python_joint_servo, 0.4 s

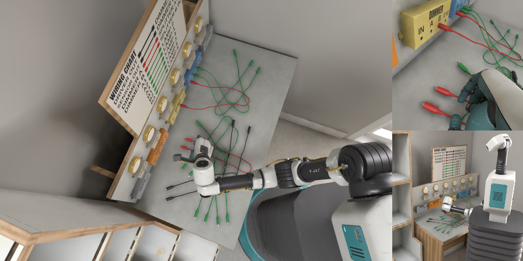R joints 13 6 81 -36 -92 121, 441 -400 808, 32 -16 -93, -45 -89 0, 10, tips 17 30 106, 17 65 108, 6 43 74, -10 40 66, -21 40 60. Torso joints 384. Base. Camera 403 -122 1985, 1 -29 -96, -99 15 -6
arm.servo_j([0.225, 0.098, 1.412, -0.633, -1.613, 2.118])
arm.gripper.move(0.010)
arm.move_thumb(0.017, 0.030, 0.106)
arm.move_index(0.017, 0.065, 0.108)
arm.move_middle(0.006, 0.043, 0.074)
arm.move_ring(-0.010, 0.040, 0.066)
arm.move_little(-0.021, 0.040, 0.060)
torso.move(0.384)
base.move(0.000, 0.000, 0.000)

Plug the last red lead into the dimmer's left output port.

arm.servo_j([0.330, 0.107, 1.221, -0.630, -1.554, 2.175])
